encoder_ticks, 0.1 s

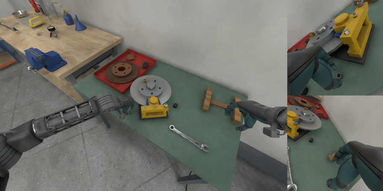R joints -8 95 14 128 77 -60 35, 468 -345 188, 0 -1 -100, 99 16 0, 51, tips 15 14 124, 23 80 125, 6 80 125, -10 40 66. L joints 66 45 -78 103 54 -56 32, 573 113 30, 0 0 -100, -86 51 0, 16, tips 15 -25 124, 15 -69 125, 6 -43 74, -10 -40 66. Torso joints 287. Base. Camera 234 5 624, 61 4 -79, 7 -100 0
1954,3128,2205,3503,2921,1364,2445,51,15,14,124,23,80,125,6,80,125,-10,40,66,2801,2555,1157,3216,2660,1411,2413,16,15,-25,124,15,-69,125,6,-43,74,-10,-40,66,287,0,0,2048

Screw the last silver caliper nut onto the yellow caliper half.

1954,3128,2205,3503,2921,1363,2445,51,15,14,124,23,80,125,6,80,125,-10,40,66,2795,2554,1155,3213,2653,1417,2414,16,15,-25,124,15,-69,125,6,-43,74,-10,-41,66,287,0,0,2048
